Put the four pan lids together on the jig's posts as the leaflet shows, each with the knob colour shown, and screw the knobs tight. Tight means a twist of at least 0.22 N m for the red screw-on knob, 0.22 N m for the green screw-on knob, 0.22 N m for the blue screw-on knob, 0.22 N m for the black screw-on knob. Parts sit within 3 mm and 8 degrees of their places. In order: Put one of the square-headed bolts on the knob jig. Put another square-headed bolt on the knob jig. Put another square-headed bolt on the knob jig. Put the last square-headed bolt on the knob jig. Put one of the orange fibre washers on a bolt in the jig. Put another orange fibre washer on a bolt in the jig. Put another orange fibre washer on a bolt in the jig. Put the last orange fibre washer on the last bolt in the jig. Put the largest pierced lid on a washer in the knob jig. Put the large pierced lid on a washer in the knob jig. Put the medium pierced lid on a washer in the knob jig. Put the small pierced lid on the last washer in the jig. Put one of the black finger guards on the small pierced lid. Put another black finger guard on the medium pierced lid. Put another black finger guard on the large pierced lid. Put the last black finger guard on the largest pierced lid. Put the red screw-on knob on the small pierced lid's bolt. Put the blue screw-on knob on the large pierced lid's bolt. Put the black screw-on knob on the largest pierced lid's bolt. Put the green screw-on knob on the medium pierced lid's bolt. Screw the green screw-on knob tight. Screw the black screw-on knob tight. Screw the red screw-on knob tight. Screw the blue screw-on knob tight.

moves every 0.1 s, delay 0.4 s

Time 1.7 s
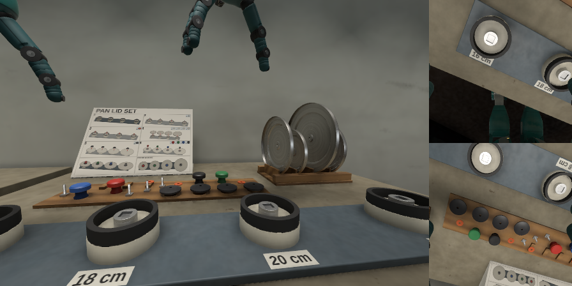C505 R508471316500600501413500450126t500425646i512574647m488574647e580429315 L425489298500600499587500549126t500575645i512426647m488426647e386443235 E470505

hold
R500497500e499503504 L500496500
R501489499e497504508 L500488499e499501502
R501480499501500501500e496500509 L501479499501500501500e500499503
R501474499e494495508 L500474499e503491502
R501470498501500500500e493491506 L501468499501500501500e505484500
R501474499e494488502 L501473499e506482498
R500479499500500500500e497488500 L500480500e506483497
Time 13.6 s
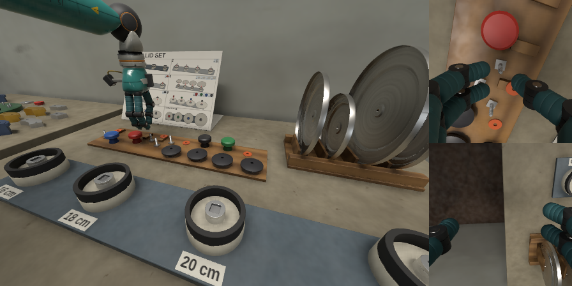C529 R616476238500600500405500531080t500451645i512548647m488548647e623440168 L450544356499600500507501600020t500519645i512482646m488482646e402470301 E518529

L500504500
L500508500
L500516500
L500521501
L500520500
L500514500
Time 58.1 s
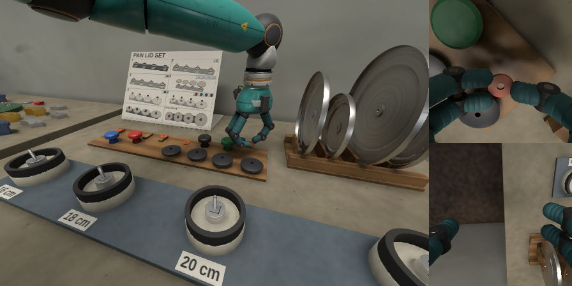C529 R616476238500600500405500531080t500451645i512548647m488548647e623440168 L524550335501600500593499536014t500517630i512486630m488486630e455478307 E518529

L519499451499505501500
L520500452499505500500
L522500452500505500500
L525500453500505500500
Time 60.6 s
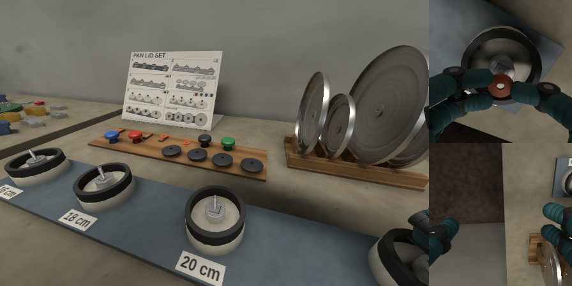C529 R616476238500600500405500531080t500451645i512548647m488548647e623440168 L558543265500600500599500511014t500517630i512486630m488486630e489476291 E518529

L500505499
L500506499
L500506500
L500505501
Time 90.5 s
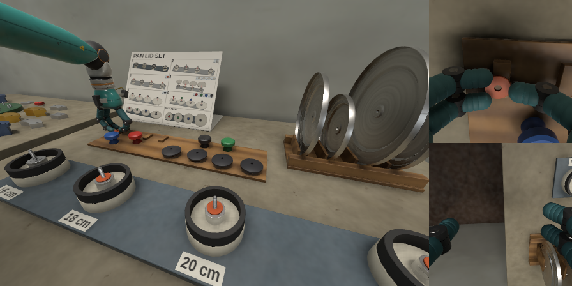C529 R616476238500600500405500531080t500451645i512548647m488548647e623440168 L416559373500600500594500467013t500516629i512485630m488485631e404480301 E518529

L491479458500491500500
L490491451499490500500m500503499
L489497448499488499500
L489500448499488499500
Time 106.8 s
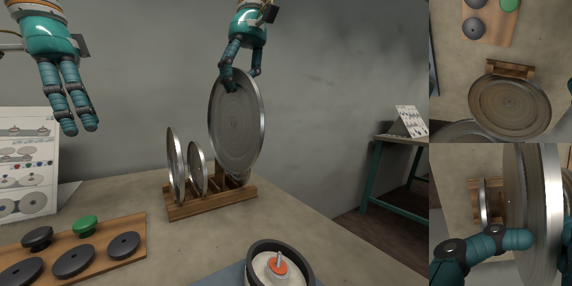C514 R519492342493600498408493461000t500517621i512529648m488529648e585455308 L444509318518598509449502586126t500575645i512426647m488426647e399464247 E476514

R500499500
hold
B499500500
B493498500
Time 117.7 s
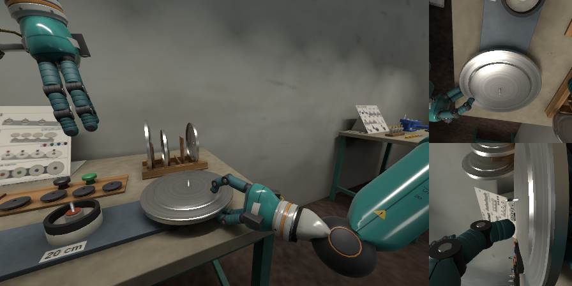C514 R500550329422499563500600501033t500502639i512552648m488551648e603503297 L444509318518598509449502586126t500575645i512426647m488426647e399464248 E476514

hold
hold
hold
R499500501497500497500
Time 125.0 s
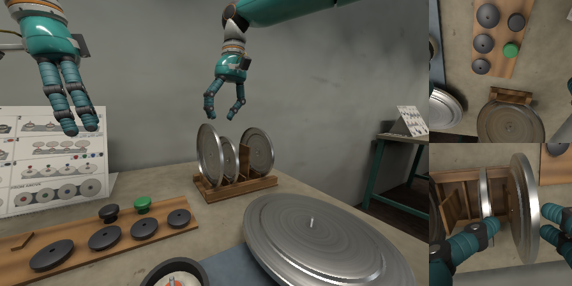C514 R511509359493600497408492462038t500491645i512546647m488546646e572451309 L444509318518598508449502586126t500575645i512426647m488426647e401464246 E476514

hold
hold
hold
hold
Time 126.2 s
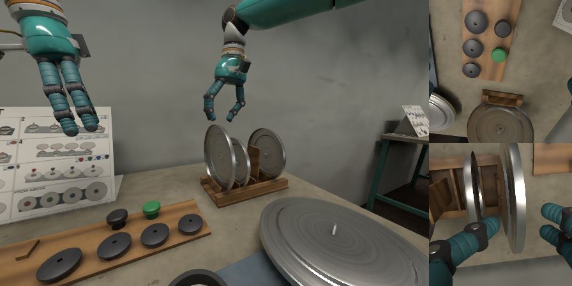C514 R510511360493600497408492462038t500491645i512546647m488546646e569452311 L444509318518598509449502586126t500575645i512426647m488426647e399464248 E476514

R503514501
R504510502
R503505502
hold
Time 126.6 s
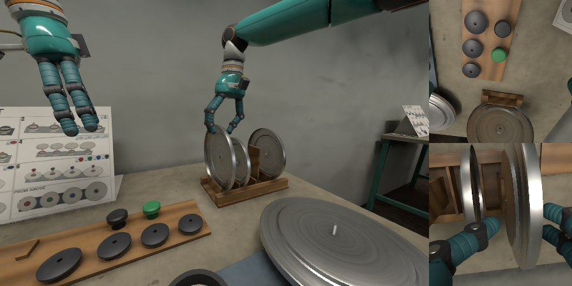C514 R511520361493600497408492461038t500491645i512546647m488546646e569456312 L444509318518598509449502586126t500575645i512426647m488426647e399464248 E476514

hold
hold
Rt500519488i500484500m500485500
Rt500525483i500485500
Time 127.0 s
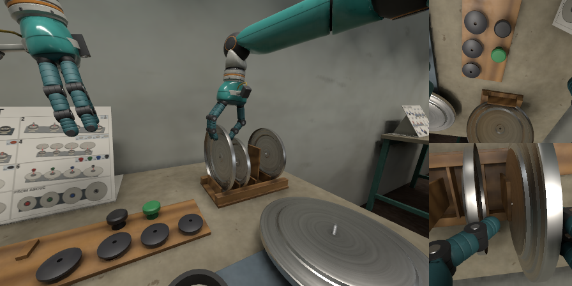C514 R512524362493600497408492461038t500491645i512546647m488546646e570459312 L444509318518598509449502586126t500575645i512426647m488426647e399464247 E476514

Rt500524482i500485500m500485500
Rt500519481i500487500m500487500
Rt500512486i500487500m500488500
Rt500507490i500487499m500488500
Rt500509484i500486498m500487499
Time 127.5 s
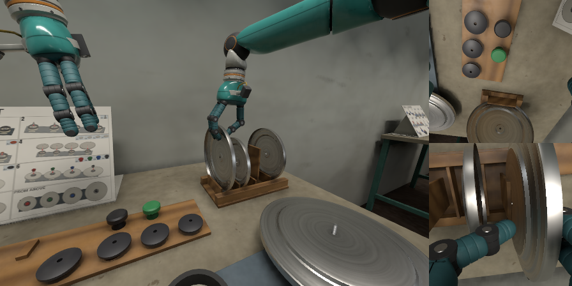C514 R512524362493600497408492461008t500509634i512534647m488535647e570459312 L444509318518598509449502586126t500575645i512426647m488426647e399464247 E476514

Rt500511487
Rt500512487
Rt500513486
R501500500
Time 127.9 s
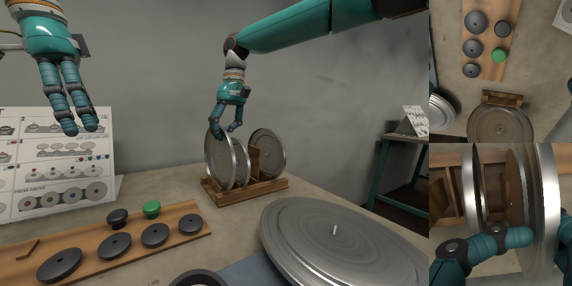C514 R512524361493600497408492461000t500517625i512530648m488530648e570459312 L444509318518598509449502586126t500575645i512426647m488426647e399464247 E476514

hold
R501499500
R501493500
R501485500
R501470499e502484496
R501459497
R504456490
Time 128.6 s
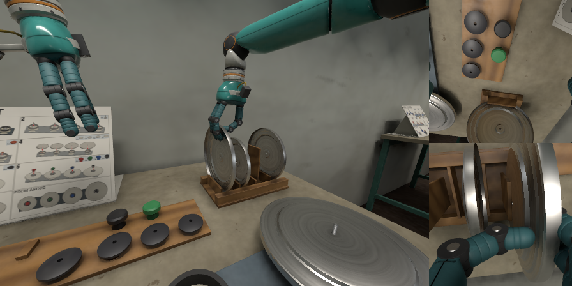C514 R512524361494600497408493461000t500519624i512531648m488531648e569459312 L444509318518598509449502586126t500575645i512426647m488426647e399464247 E476514

R509465481
R514478469
R518491460500500500500e539488486
R520497456e540490484
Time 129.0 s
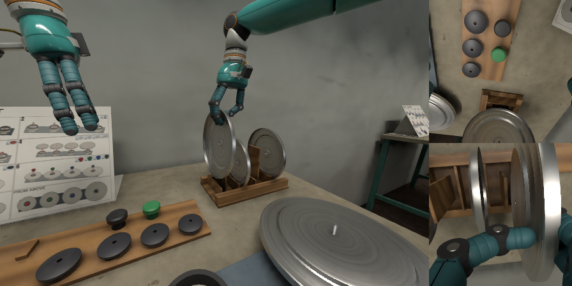C514 R513511361493600498408493461000t500519624i512531648m488531648e570453311 L444509318518598509449502586126t500575645i512426647m488426647e399464247 E476514

R518498459e534493485
R513501470e524497489
R508500482
R504500491
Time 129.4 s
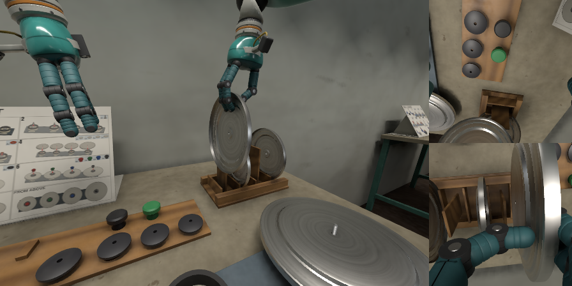C514 R519503346493600498408493461000t500519624i512531648m488531648e582447306 L444509318518598509449502586126t500575645i512426647m488426647e399465247 E476514

hold
hold
hold
B497500500
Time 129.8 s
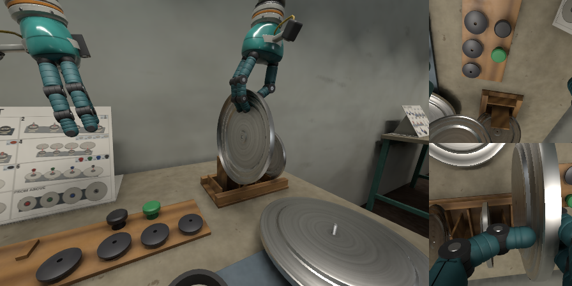C514 R524503334493600498408492461000t500519624i512532648m488532648e593445301 L444509318518598509449502586126t500575645i512426647m488426647e399464247 E476514

B489502500
B477505500
B464508500
B454511500
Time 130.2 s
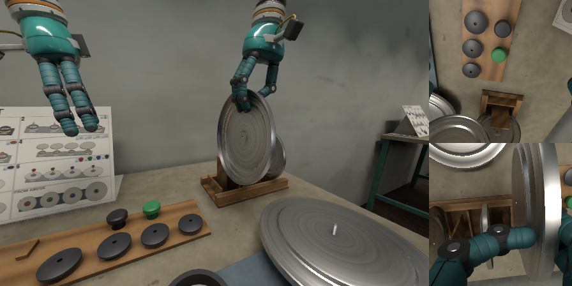C514 R524503334493600497408492461000t500519624i512531648m488532648e594445301 L444509318518598509449502586126t500575645i512426647m488426647e399464247 E476514

B447513500
B442513500
B440513500
B439514499
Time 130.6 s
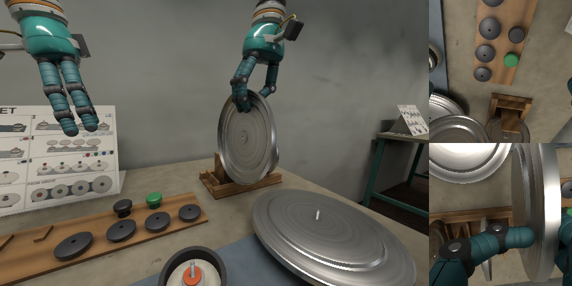C514 R524503334493600497408492461000t500519624i512531648m488532648e593445303 L444509318518598508449502586126t500575645i512426647m488426647e399464250 E476514

B441514499
R499499500 B446512500
B454510500
B463508500
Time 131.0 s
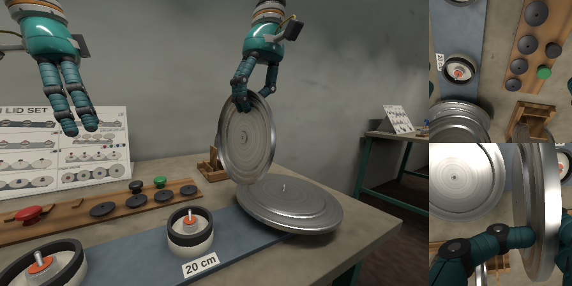C514 R524503334493600497408492461000t500519624i512532648m488532648e593445304 L444509318518598508449502586126t500575645i512426647m488426647e399464251 E476514

B473506500
B486504500
hold
hold
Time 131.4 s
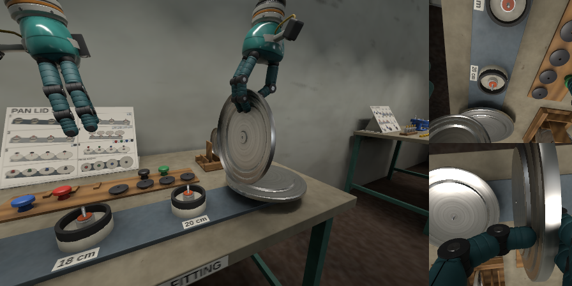C514 R524503334493600497408492461000t500519624i512531648m488532649e593445304 L444509318518598509449502586126t500575645i512426647m488426647e399465250 E476514

hold
hold
hold
hold
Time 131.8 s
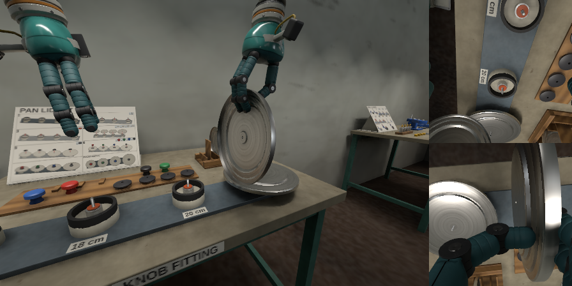C514 R524503334493600497408492461000t500519623i512532648m488532648e594445301 L444509318518598509449502586126t500575645i512426647m488426647e399464248 E476514

hold
hold
hold
hold
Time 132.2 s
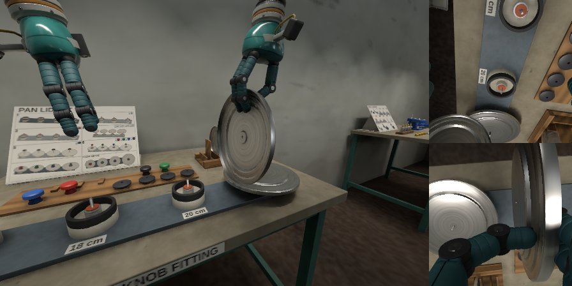C514 R524503334493600497408492461000t500520623i512532648m488532649e594445301 L444509318518598509449502586126t500575645i512426647m488426647e399464248 E476514

R497499501501496499500
R493499503501491497500
R488498504502487495500
R486497504504485494500
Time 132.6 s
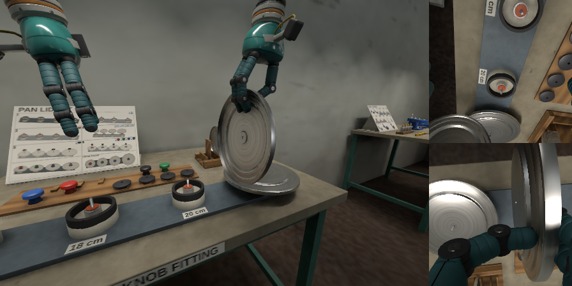C514 R524503334493600497408492461000t500520623i512531648m488532649e594445301 L444509318518598509449502586126t500575645i512426647m488426647e399464247 E476514

R486498503505483494500
R486498502506483494500
R486498502506484494500
R486499501506485494500
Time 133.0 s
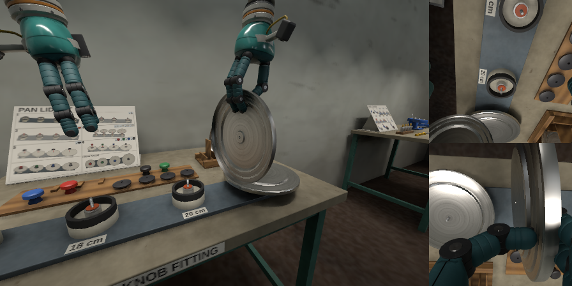C514 R520502335499600499415499448000t500520622i512531648m488532649e589444303 L444509318518598509449502586126t500575645i512426647m488426647e399464247 E476514

R486500499507485494500e484495502
R487500498508484494500e487493500
R487500498508484495500
R488501497508485496500
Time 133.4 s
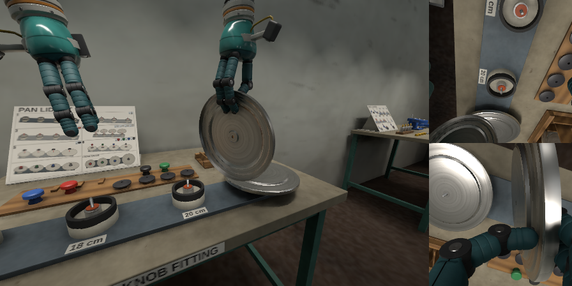C514 R514502337508599508431511429000t500521622i512532648m488532649e580443306 L444509318518598509449502586126t500575645i512426647m488426647e399464247 E476514

R489503497509485496500 L500501500
R489502497510485496500
R490502496510485496500
R491504495510485497500
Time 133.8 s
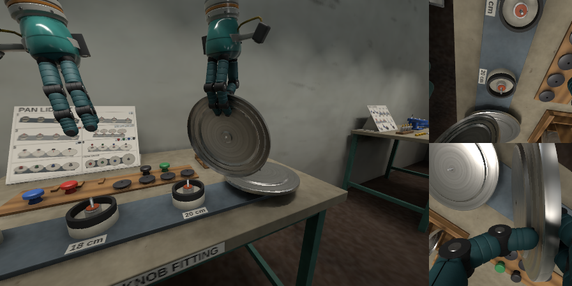C514 R509502336513597522451526417000t500521622i512531648m488532649e574441306 L444509318518598509449502586126t500575645i512426647m488426647e399464247 E476514

R492505495510485498500
R493505495510486498500
R494506496511486499500
R494507495511485499500e502499499
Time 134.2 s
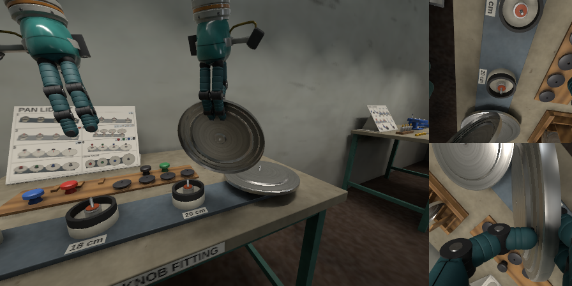C514 R504503335512591539474541413000t500520622i512532648m488532649e571441306 L444509318518598509449502586126t500575645i512426647m488426647e399464247 E476514

R495507495511486500500
R496507495511486501500
R498510496511486501500
R498510497512486502500
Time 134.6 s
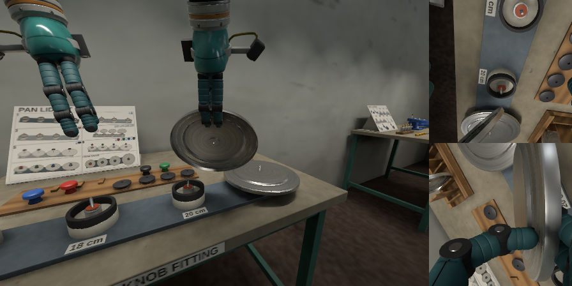C514 R500506334503584555494555417000t500521622i512532648m488532649e571441307 L444509318518598509449502586126t500575645i512426647m488426647e399464247 E476514

R499511498512486502500
R499511497512486503500
R500512498512487504500
R500513499512487505500
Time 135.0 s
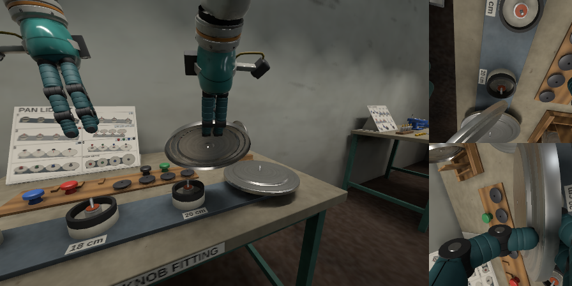C514 R498510332489573568511568428000t500521622i512532648m488532649e573443307 L444510318518598508449502586126t500575645i512426647m488426647e399465247 E476514

R500514499512487505500
R501515500512487506500
R501516500512487507500
R501516501512487507500
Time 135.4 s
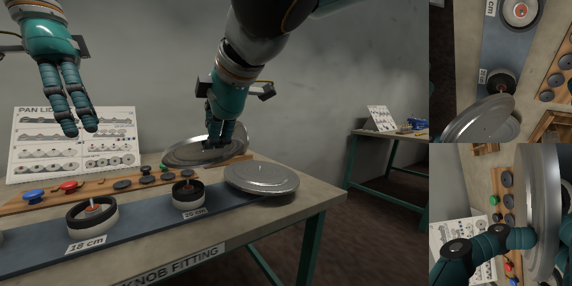C514 R498515331471559575521581445000t500520622i512532648m488532649e578448308 L444509318518598509449502586126t500575645i512426647m488426647e399465247 E476514

R501516502512487508500
R502518503512488509500
R501520503512488510500e513527498
R500520504512489510500e509527498
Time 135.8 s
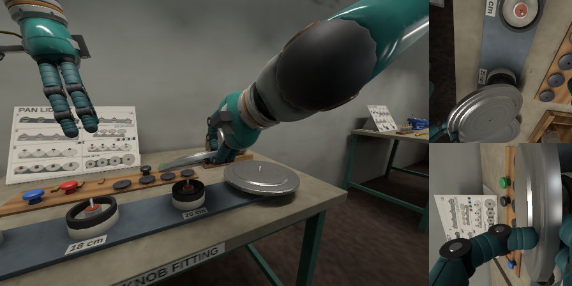C514 R497522330452543577522590464000t500521622i512533648m488533649e585459308 L444509318518598509449502586126t500575645i512426647m488426647e399465247 E476514

R500520505511490511500
R500520505511490512500
R499521503510492510500
R498515501507495508500
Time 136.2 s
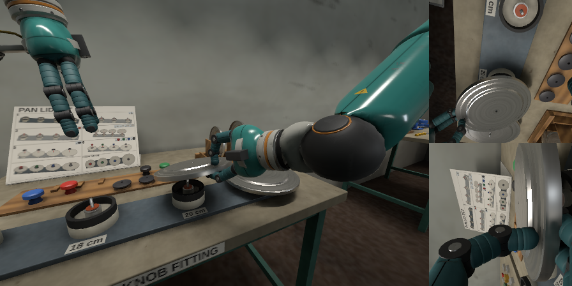C514 R497530332434522572515597483000t500521622i512533648m488533649e592470307 L444509318518598509449502586126t500575645i512426647m488426647e399464247 E476514

R499507500504497505500
hold
R500499500
hold
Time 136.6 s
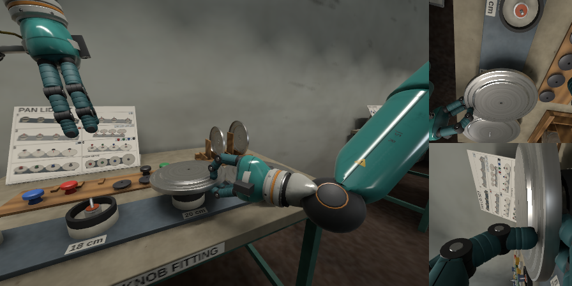C514 R497539333423502564501600499000t500520622i512533648m488533649e594484306 L444510318518598509449502586126t500575645i512426647m488426647e399465247 E476514

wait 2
R500501500
R500503500
R500505499
R500505499
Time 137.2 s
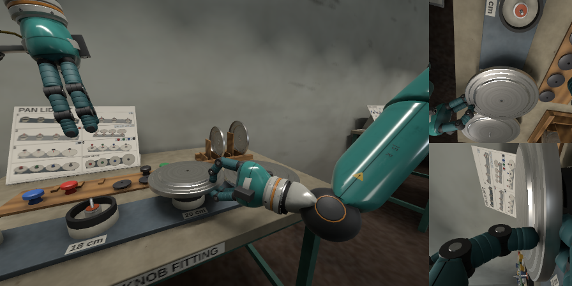C514 R497540333422499563499600501000t500521622i512533649m488533649e593487306 L444509318518598509449502586126t500575645i512426647m488426647e399465247 E476514

R500505499
R500505499501500500500
R500505499
R500505499
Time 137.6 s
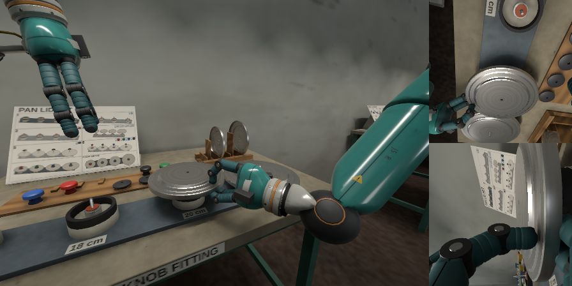C514 R497541333422499563499600501000t500520622i512533649m488533649e593488306 L444509318518598509449502586126t500575645i512426647m488426647e399465247 E476514

R500505499
R500505500
R500505500
R500505500
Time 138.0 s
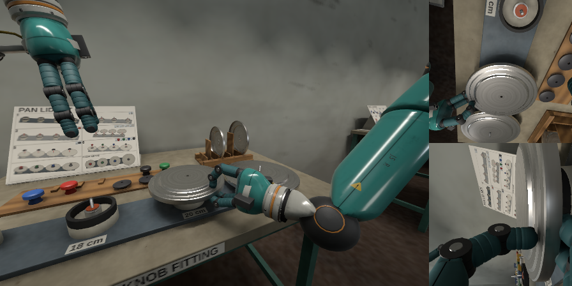C514 R497543332422498563499600501000t500521622i512533649m488533649e592490306 L444509318518598509449502586126t500575645i512426647m488426647e399465247 E476514

R500505500e495503502
R500505500
R499506500
R500505500
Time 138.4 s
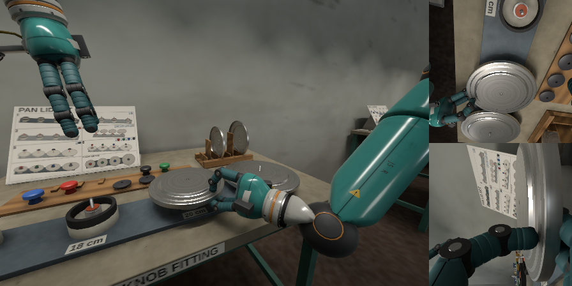C514 R497546332422498563499600502000t500521622i512533649m488534649e592492306 L444509318518598509449502586126t500575645i512426647m488426647e399465247 E476514

R500505500
R500505500
R500505500
hold
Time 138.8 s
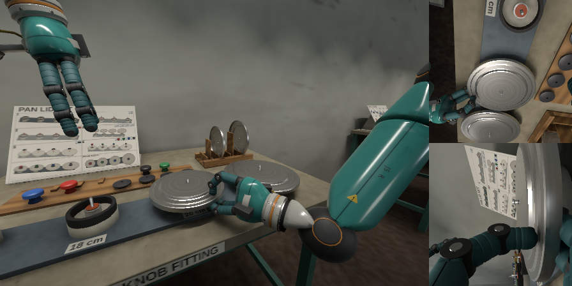C514 R497548332422498563499600501000t500520622i512533649m488533649e590493306 L444509318518598509449502586126t500575645i512426647m488426647e399464247 E476514

R500499500
hold
hold
hold
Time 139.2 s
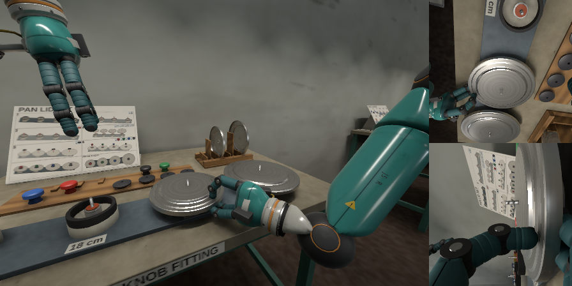C514 R497550332422498563499600502000t500521622i512533649m488533649e589495306 L444509318518598509449502586126t500575645i512426647m488426647e399464247 E476514

hold
hold
Rt500491511i500513500m500514500
Rt500478519i500519500m500519500
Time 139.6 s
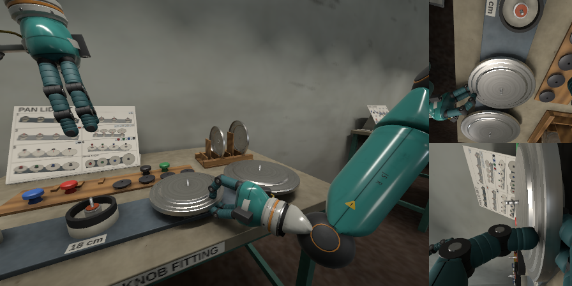C514 R497550332422498563499600501000t500521622i512533648m488533649e590495306 L444509318518598509449502586126t500575645i512426647m488426647e399464248 E476514

Rt500478519i500519500m500519500
R500501500t500479513i500513498m500512498
Rt500487504i500501498m500500498
Rt500496499i500496498m500496498
Rt500499500i500494499m500494499
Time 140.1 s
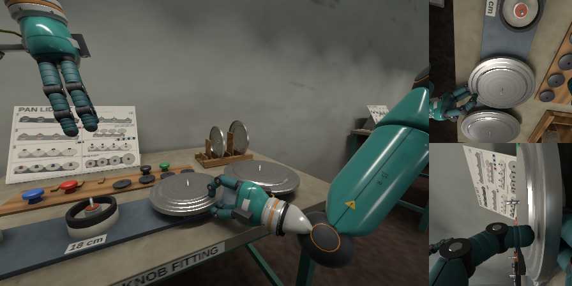C514 R497550332422498563499600502009t500515630i512541649m488541649e590495306 L444509318518598509449502586126t500575645i512426647m488426647e399464248 E476514

Rt500495504i500493498
Rt500495505i500497500m500498500
Rt500497503i500501500
hold
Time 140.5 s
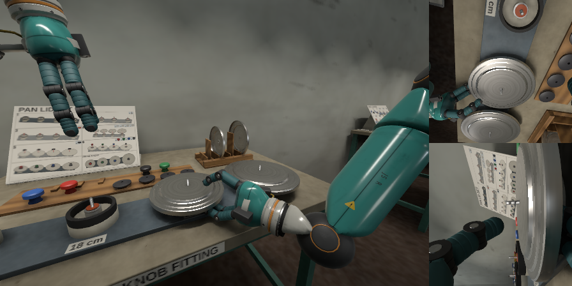C514 R497550332422498563499600502038t500494643i512549647m488549647e590495306 L444509318518598509449502586126t500575645i512426647m488426647e399464248 E476514

hold
R499500500497500496500
R498500501493500492500
R497500503491500489500
R498501502490500487500
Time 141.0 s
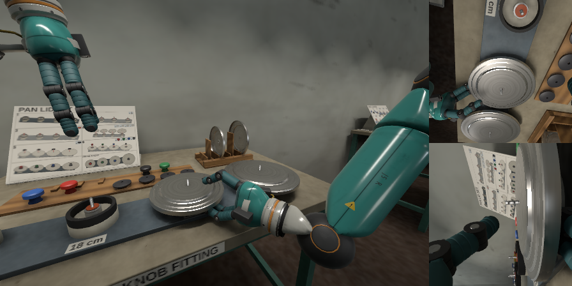C514 R497550332422498563499600502038t500490646i512545647m488546647e589495306 L444509318518598509449502586126t500575645i512426647m488426647e399464248 E476514

R502501497491500489500
R508501493493500492500
R514502490495500494500
R516500488497500495500
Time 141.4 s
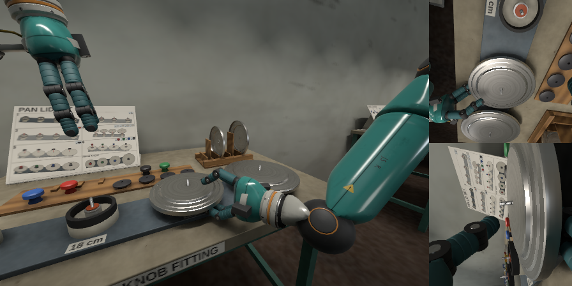C514 R496551333423511563509599493038t500490646i512546647m488546647e590489307 L444509318518598509449502586126t500575645i512426647m488426647e399464248 E476514

R513493490496500494500e509480497
R507485495493500491500
R501478500490501488500
R498475501489503487500
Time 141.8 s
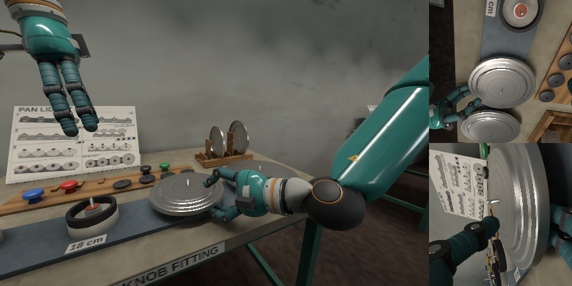C514 R499552330426528561522596482038t500490646i512546647m488546647e594482307 L444509318518598509449502586126t500575645i512426647m488426647e399464248 E476514

R498475501489506488500
R499478502490510489500
R500482504490513490500
R500484505491514491500
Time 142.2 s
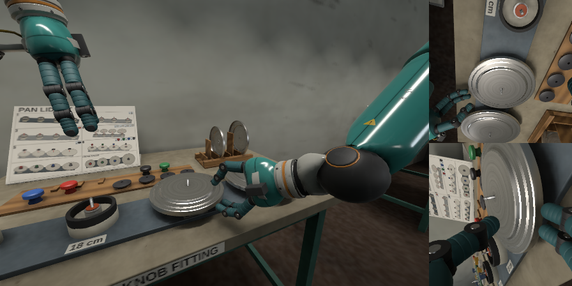C514 R503546328431544558534590472038t500490646i512546647m488546647e596469305 L444509318518598509449502586126t500575645i512426647m488426647e399464247 E476514

R500485505491515492500e476468499
R500485506490515493500e474468496
R500486507490515494500e478473495
R501486507491516495500e480478495
